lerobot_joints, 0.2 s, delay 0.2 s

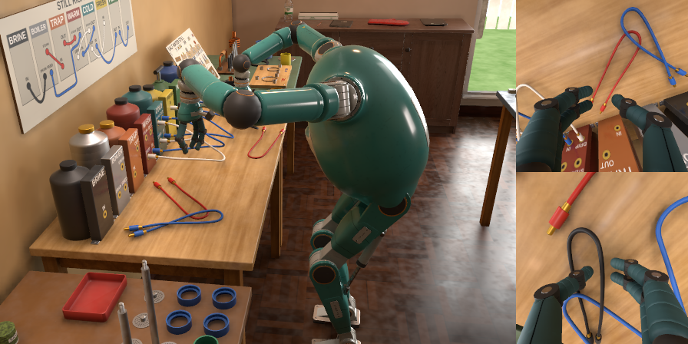R joints 85 91 -71 119 90 -73 6, 432 -317 39, 1 4 -100, 72 69 4, 24, tips 0 -21 146, 12 20 147, -12 20 147. L joints 105 78 -67 109 97 -93 -58, 497 247 171, 7 2 -100, 41 91 5, 27, tips 0 23 145, 12 -21 147, -12 -21 146. Torso joints 404. Base. Camera 87 1662 821, 13 -88 -45, -99 -13 -2
{"right_j1.pos": 84.8, "right_j2.pos": 90.9, "right_j3.pos": -70.6, "right_j4.pos": 119.5, "right_j5.pos": 90.3, "right_j6.pos": -72.6, "right_j7.pos": 6.1, "right_grip.pos": 19, "right_thumb_x.pos": 0.0, "right_thumb_y.pos": -21.2, "right_thumb_z.pos": 145.6, "right_index_x.pos": 11.5, "right_index_y.pos": 20.3, "right_index_z.pos": 146.7, "right_middle_x.pos": -11.5, "right_middle_y.pos": 19.8, "right_middle_z.pos": 146.8, "left_j1.pos": 105.3, "left_j2.pos": 77.9, "left_j3.pos": -66.7, "left_j4.pos": 109.3, "left_j5.pos": 96.7, "left_j6.pos": -92.6, "left_j7.pos": -58.2, "left_grip.pos": 21, "left_thumb_x.pos": 0.0, "left_thumb_y.pos": 22.6, "left_thumb_z.pos": 145.2, "left_index_x.pos": 11.5, "left_index_y.pos": -21.3, "left_index_z.pos": 146.6, "left_middle_x.pos": -11.5, "left_middle_y.pos": -21.2, "left_middle_z.pos": 146.3, "t1.pos": 403.6, "forward.pos": 0.0, "left.pos": 0.0, "turn_left.pos": 0.0}

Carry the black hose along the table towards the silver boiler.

{"right_j1.pos": 84.2, "right_j2.pos": 90.6, "right_j3.pos": -70.8, "right_j4.pos": 119.3, "right_j5.pos": 89.6, "right_j6.pos": -71.9, "right_j7.pos": 6.2, "right_grip.pos": 19, "right_thumb_x.pos": 0.0, "right_thumb_y.pos": -21.2, "right_thumb_z.pos": 144.8, "right_index_x.pos": 11.5, "right_index_y.pos": 20.2, "right_index_z.pos": 146.9, "right_middle_x.pos": -11.5, "right_middle_y.pos": 20.6, "right_middle_z.pos": 146.1, "left_j1.pos": 105.3, "left_j2.pos": 77.9, "left_j3.pos": -66.8, "left_j4.pos": 109.3, "left_j5.pos": 96.7, "left_j6.pos": -92.6, "left_j7.pos": -58.2, "left_grip.pos": 21, "left_thumb_x.pos": 0.0, "left_thumb_y.pos": 22.2, "left_thumb_z.pos": 145.0, "left_index_x.pos": 11.5, "left_index_y.pos": -21.2, "left_index_z.pos": 146.6, "left_middle_x.pos": -11.5, "left_middle_y.pos": -21.1, "left_middle_z.pos": 146.3, "t1.pos": 403.6, "forward.pos": 0.0, "left.pos": 0.0, "turn_left.pos": 0.0}
